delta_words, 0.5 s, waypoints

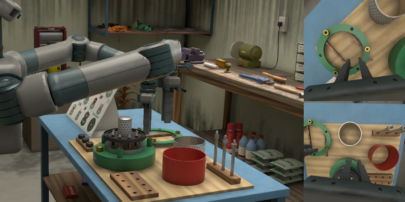R 70 466 1767, -1 100 0, 28 0 -96, 22. L 2 584 2011, 0 100 0, -14 0 -99, 33. Base. Camera 646, 1 22 98, 100 -4 0

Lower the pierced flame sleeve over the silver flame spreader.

R right 114 down 83 away 13 tipright 1 L right 0 B500500500
